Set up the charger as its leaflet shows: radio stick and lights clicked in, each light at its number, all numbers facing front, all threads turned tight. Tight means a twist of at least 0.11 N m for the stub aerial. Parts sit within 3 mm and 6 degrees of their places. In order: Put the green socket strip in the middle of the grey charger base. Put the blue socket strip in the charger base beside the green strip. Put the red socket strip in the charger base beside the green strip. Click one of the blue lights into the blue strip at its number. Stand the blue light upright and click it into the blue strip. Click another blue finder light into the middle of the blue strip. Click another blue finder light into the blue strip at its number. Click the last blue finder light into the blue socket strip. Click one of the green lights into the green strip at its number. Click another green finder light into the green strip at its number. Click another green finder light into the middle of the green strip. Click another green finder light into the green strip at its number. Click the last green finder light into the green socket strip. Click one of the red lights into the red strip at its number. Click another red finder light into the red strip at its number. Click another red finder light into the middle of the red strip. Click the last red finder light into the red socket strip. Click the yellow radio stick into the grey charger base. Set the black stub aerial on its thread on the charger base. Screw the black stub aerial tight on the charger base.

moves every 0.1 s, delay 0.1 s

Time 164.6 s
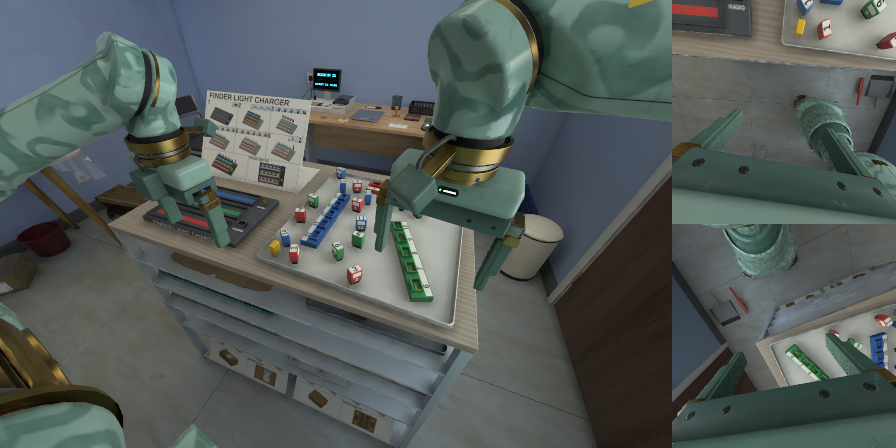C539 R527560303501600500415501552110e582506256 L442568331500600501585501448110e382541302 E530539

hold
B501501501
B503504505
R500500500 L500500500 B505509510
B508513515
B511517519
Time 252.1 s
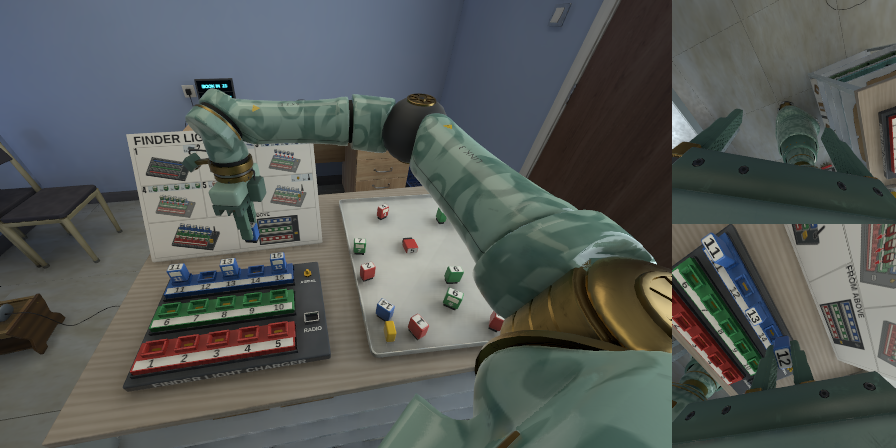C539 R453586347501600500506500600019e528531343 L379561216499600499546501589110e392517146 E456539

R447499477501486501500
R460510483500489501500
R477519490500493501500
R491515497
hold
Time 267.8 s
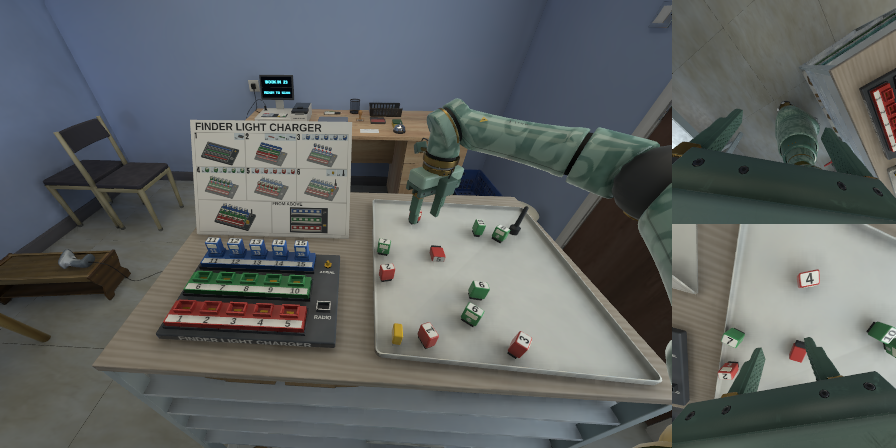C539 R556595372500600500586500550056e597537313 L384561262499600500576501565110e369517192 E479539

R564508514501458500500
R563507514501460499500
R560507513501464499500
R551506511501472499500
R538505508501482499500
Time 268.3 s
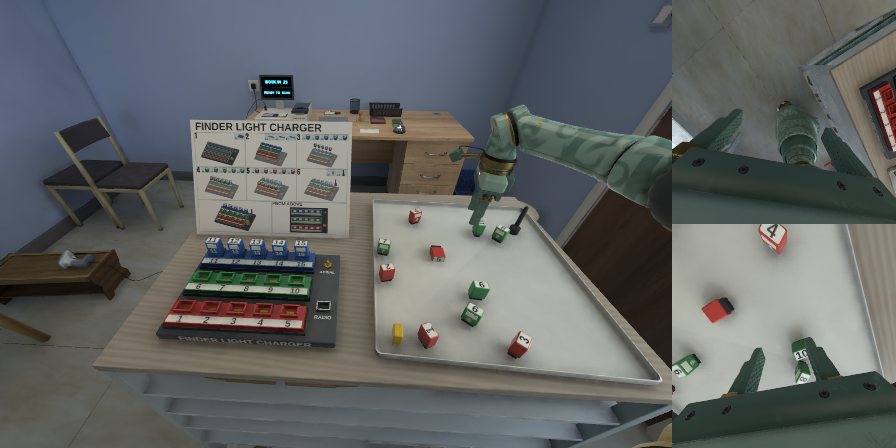C539 R590599379499600500531501595056e604538308 L384561262499600500576501565110e369517192 E479539

R521502505501491499500
hold
hold
hold
R500500500500500500500
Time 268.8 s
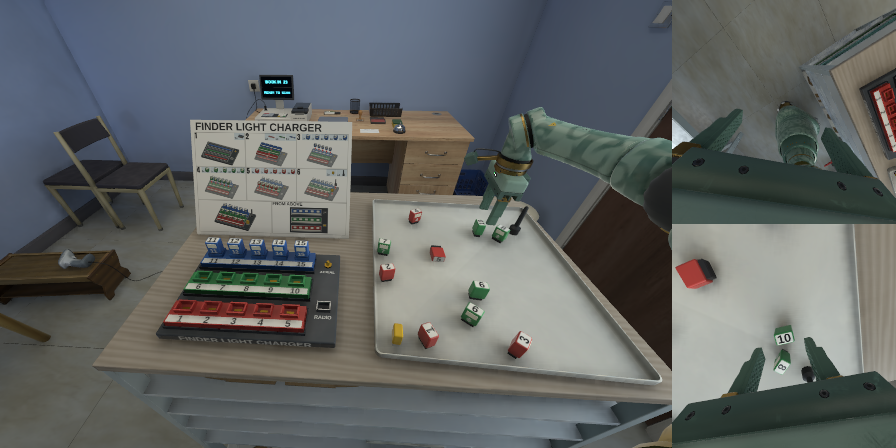C539 R598600381500600500519500598056e604539309 L384561262499600500576501565110e369517192 E479539

hold
R499504500
R497512501500499500500
R496519502
R498524501
R499520500
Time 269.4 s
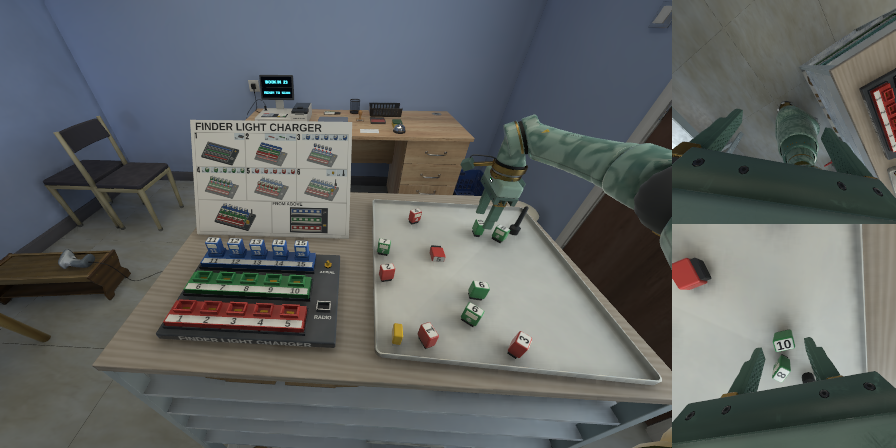C539 R597605382500600500518500598056e602541310 L384561262499600500576501565110e369517192 E479539

R501512500
R500504500500500500460
R500501499500500500460
R500500499500500500460
R500500500500500500490
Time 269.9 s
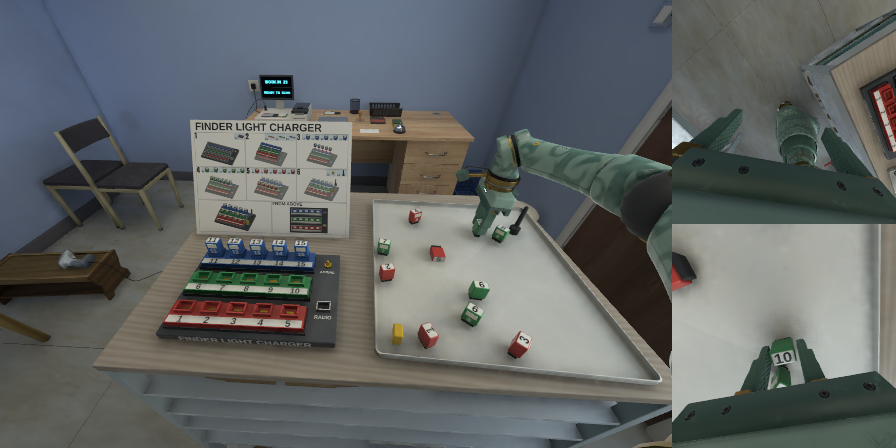C539 R596612382500600500518500598029e601544310 L384561262499600500576501565110e369517192 E479539

R500499500500500500490
R500499500500500500490
hold
R500500499
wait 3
R500480499
R497461498
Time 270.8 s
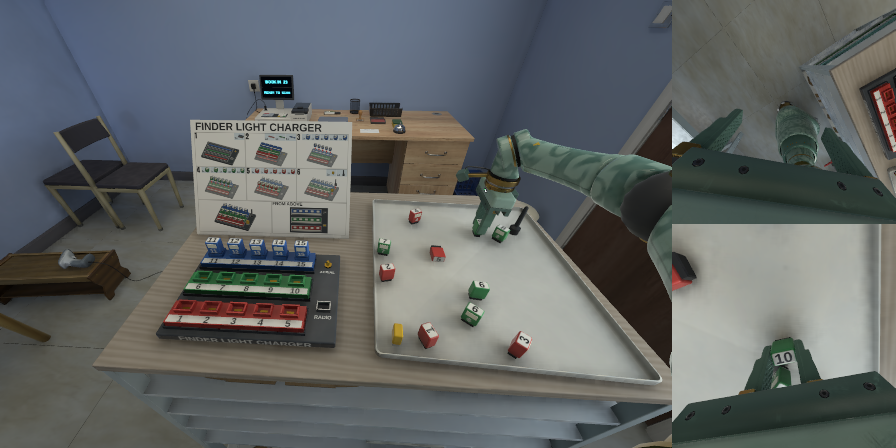C539 R596612382500600500518500598029e601544310 L384561262499600500576501565110e369517192 E479539

R482458491500504500500
R464468484500509500500
R451481480499514500500
R444492477499518501500
R441497475499520501500
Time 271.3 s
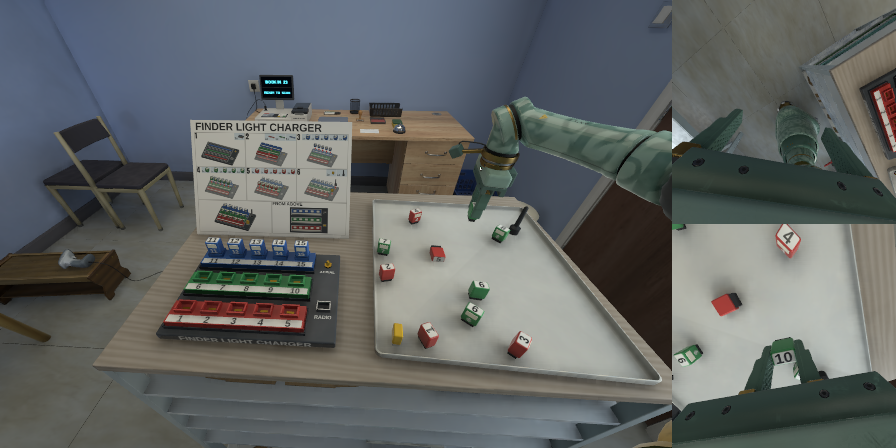C539 R583594376500600501530499595029e605537307 L384561262499600500576501565110e369517192 E479539

R442498475499521501500
R442498475499522500500
R441499475499523500500
R441499476499524501500
R441498475499524501500
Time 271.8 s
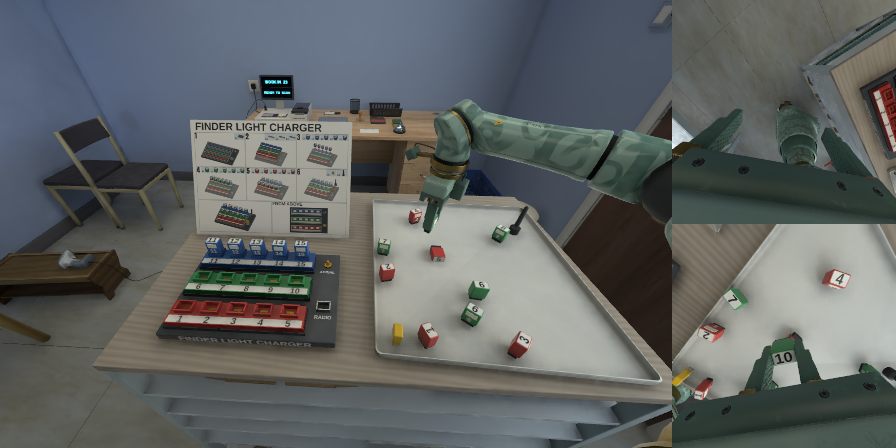C539 R551593364501600501565499576029e601537310 L384561262499600499576501565110e369517192 E479539

R442498475499524501500
R441498476499524501500
R442498476499523500500
R443498476500523500500
R443498476500522500500
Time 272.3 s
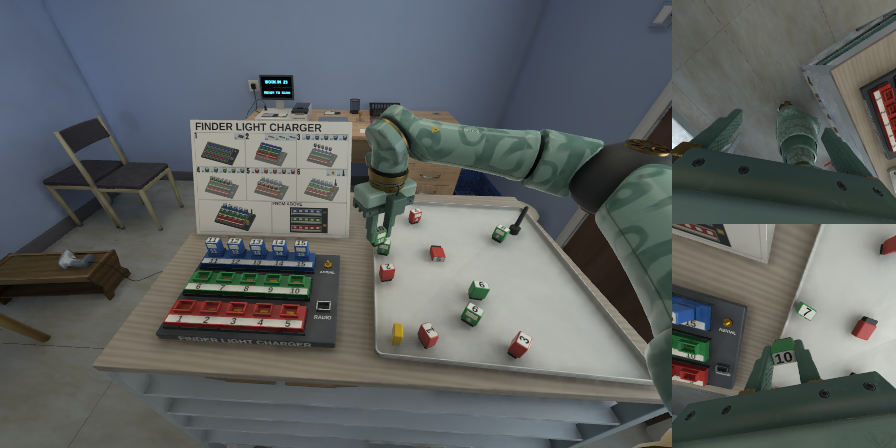C539 R519592351500600500592500540029e585538319 L384561262499600499576501565110e369517192 E479539

R443498476500521501500
R444498476500520501500
R445498477500518500500
R454498481500514500500
R466498486500509501500
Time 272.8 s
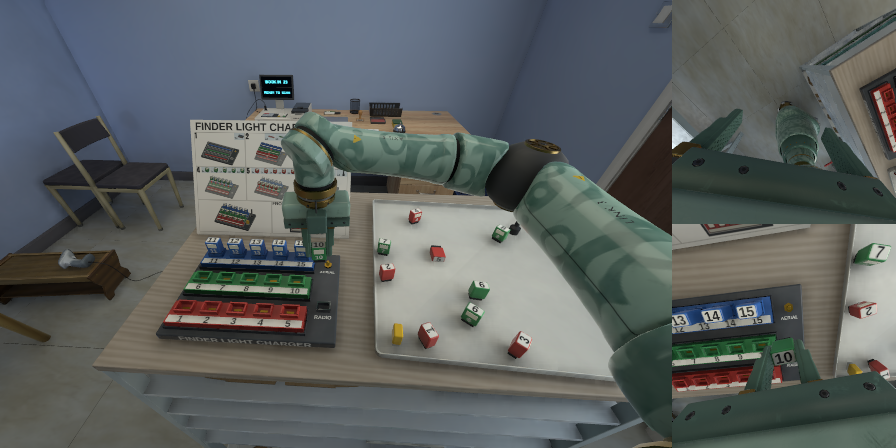C539 R488592338501600500600499502029e559541325 L384561262499600499576501565110e369517192 E479539

R483499493500504501500
R495500497
hold
hold
R501509500
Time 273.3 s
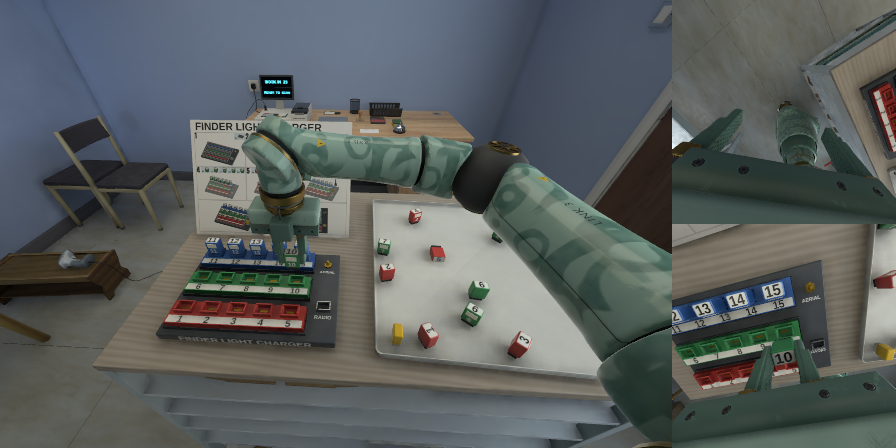C539 R478591334500600500600500493029e550541325 L384561262499600500576501565110e369517192 E479539

R502518500
R502521500500501500500
R501519500
R500515500
R500511500
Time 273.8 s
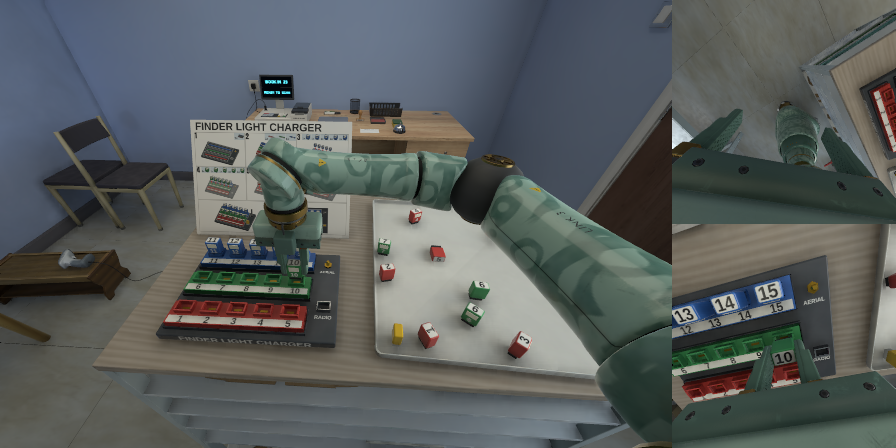C539 R479600335500600500600500493029e551546325 L384561262499600500576501565110e369517192 E479539

R500510500
R500512500
R500511500
hold
hold
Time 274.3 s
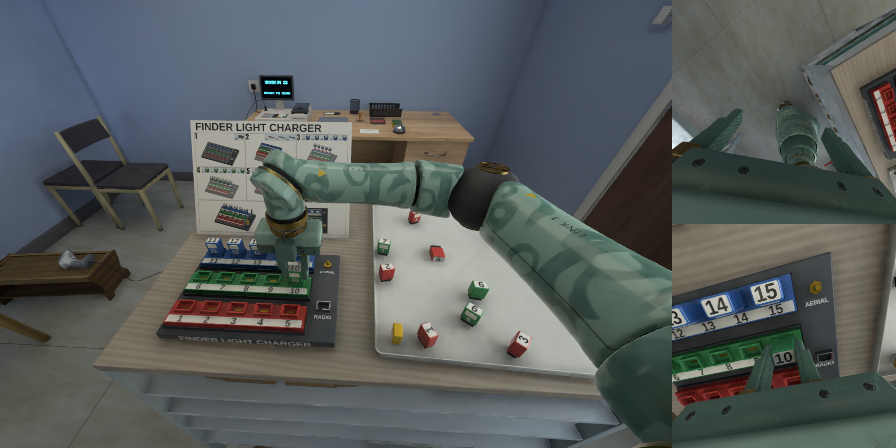C539 R479603335500600501600500492029e551548325 L384561262499600500576501565110e369517193 E479539

R501502500
R501497500
R500496500
hold
R500498499
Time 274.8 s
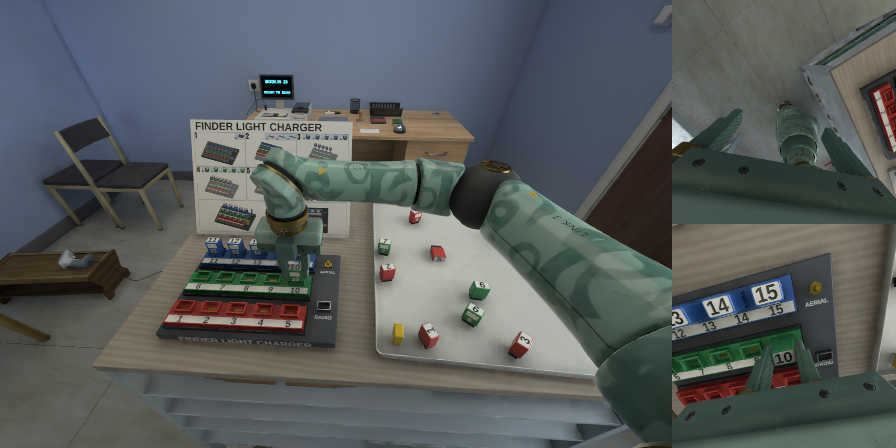C539 R479602335500600500600500493029e551548325 L384561262499600499576501565110e369517192 E479539

hold
hold
R501500499
R501502499500500500510
hold
R500501500
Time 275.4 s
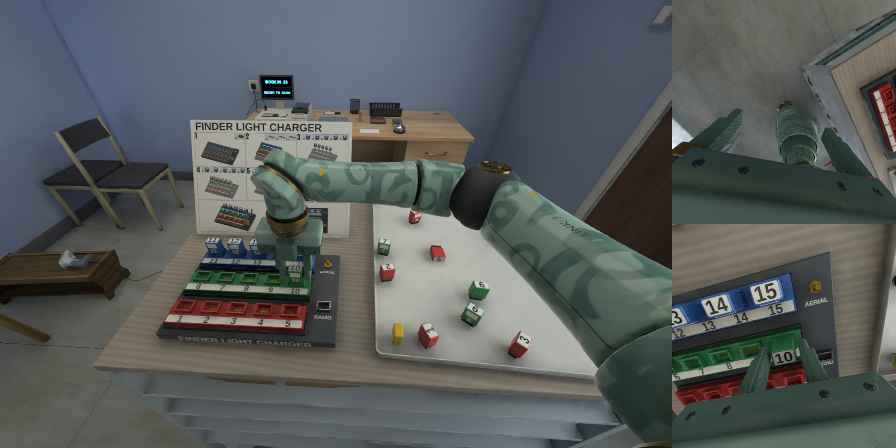C539 R479603335500600500600500492039e551548325 L384561262499600500576501565110e369517192 E479539

hold
R500496499
R500479499
R503463499500502500500
R516459499500511500500
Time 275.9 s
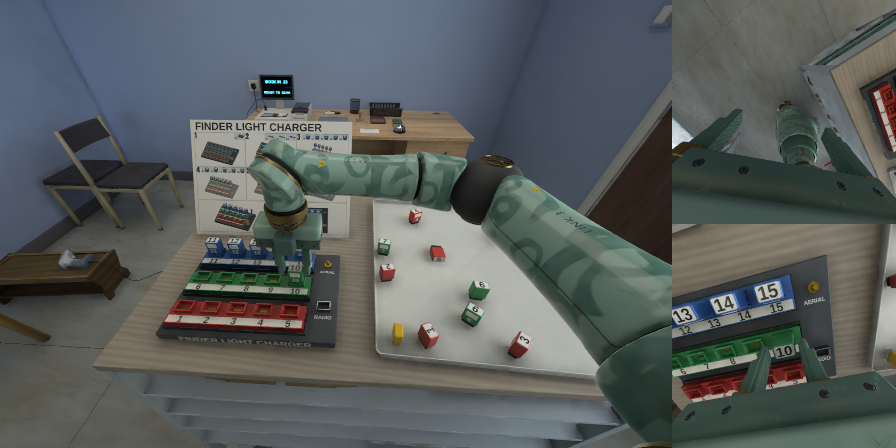C539 R479597335500600500600500492039e551546325 L384561262499600499576501565110e369517192 E479539

R531465498500520500503
R547485498500526500500
R558502498499530500500
R562511498499532500500
R562511497499533499500
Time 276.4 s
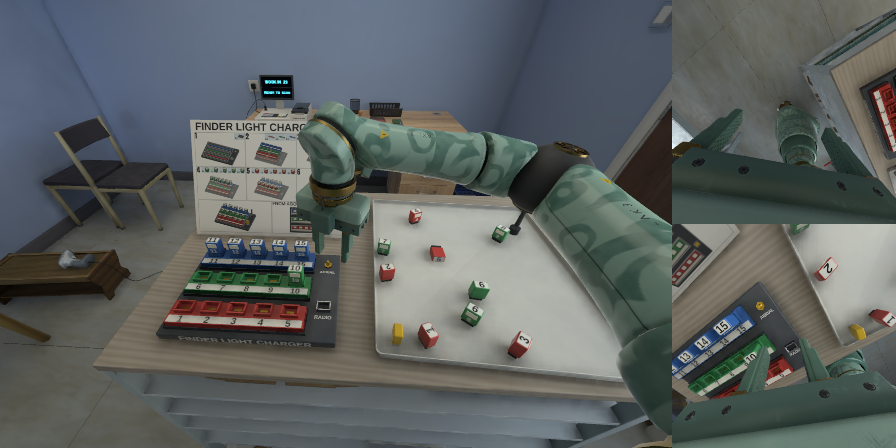C539 R501587334499600501587501451042e569541324 L384561262499600500576501565110e369517192 E479539

R561511496499533499500
R563512497499534499503
R563512497499535499500
R562511497500534500500
R562511497500533500500
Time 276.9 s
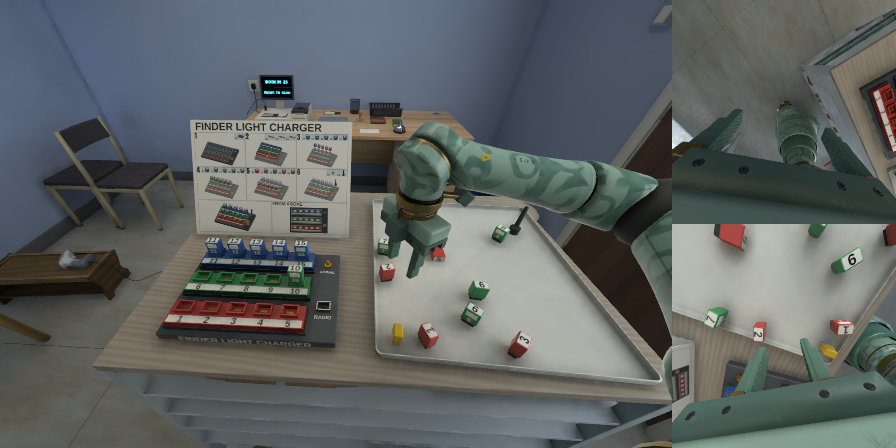C539 R534593332500600500541500409045e600547311 L384561262499600500576501565110e369517192 E479539

R561511497499532499500
R560511497499530499500
R559510498500527499500
R549508498500520500500
R536505498500513500500
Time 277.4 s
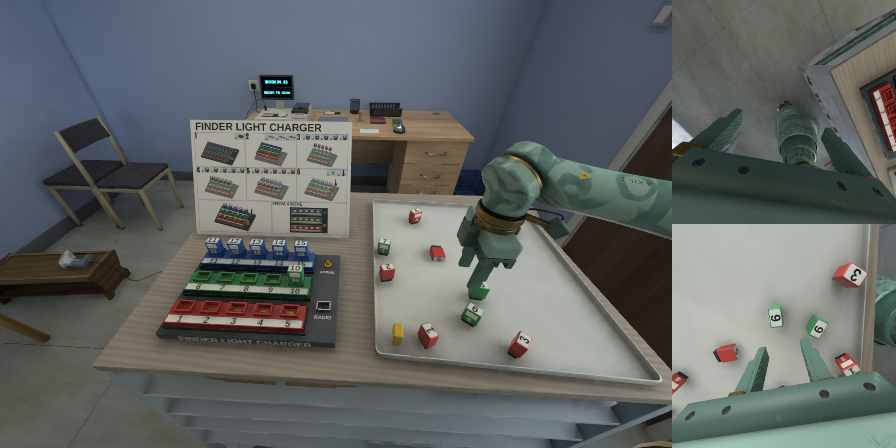C539 R567599331500600500486500401045e622544287 L384561262499600500576501565110e369517192 E479539

R519503499500506499500
R506501500
R501500500
R500499499500500500500
hold
R500501500
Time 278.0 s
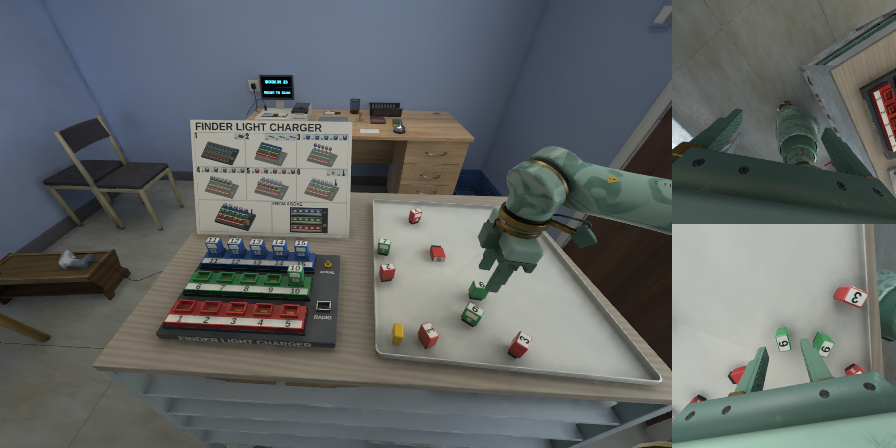C539 R574600330500600500478500402045e626541280 L384561262499600500576501565110e369517192 E479539

R499509501500499500500
R497517502
R498523501
R499524501
R500517500
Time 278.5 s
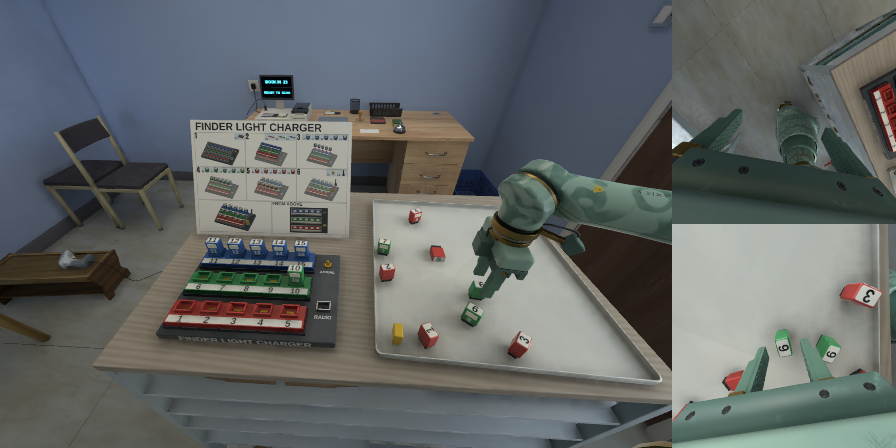C539 R573607331500600500479500402045e626543281 L384561262499600500576501565110e369517192 E479539

R500507500500499500460
R501502499500500500460
R500500499500500500460
R500499500
R500499500500500500470
